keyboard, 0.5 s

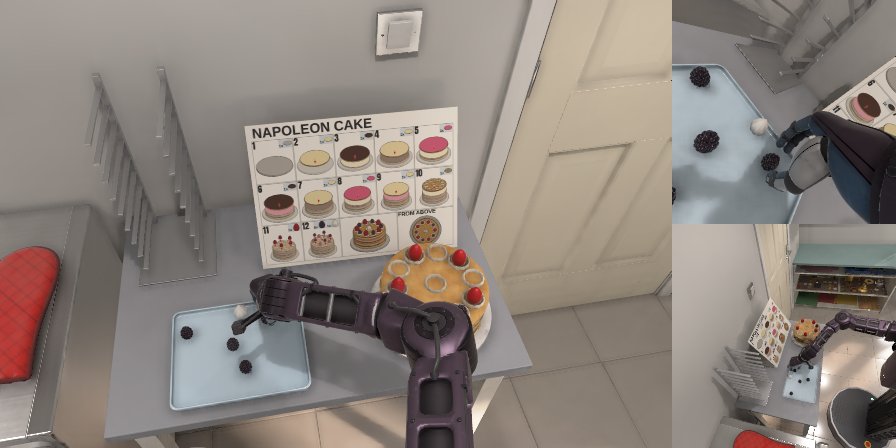R -141 882 535, 0 100 0, -41 0 91, 31, tips 12 17 104, 20 61 105, 6 62 105, -8 34 56, -18 33 50. Base. Camera 1721, -1 76 65, 100 1 0

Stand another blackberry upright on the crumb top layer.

> f11 x3 thumb 0 3 0 index 0 -2 0 middle 0 -3 0
